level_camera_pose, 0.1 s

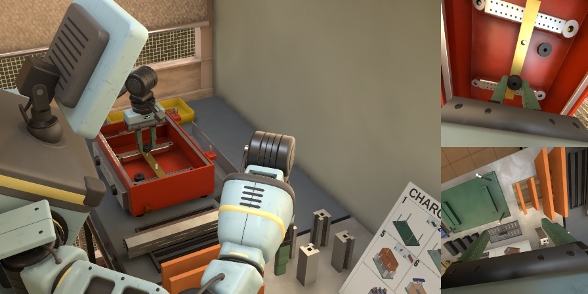R 88 701 776, 0 100 0, -37 0 93, 110. L -216 852 1387, 0 100 -1, -89 0 -45, 29. Base. Camera 943, 0 53 85, 100 0 0
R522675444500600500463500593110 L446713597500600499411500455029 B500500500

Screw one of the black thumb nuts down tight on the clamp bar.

L446713597500600499411500455000
